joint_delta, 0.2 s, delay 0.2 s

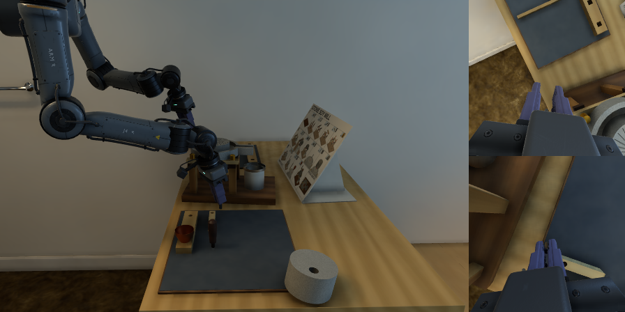R joints -7 0 -3 85 -3 -64 -4, 432 -214 54, 25 4 -97, 17 -99 0, 8. L joints 15 26 -58 107 40 -95 51, 429 155 211, 32 22 -92, 56 -83 -1, 23. Torso joints 674. Base. Camera 123 -1152 528, 34 88 -32, 93 -36 -1

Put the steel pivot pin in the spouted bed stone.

R479495502650493370505492 B500500500
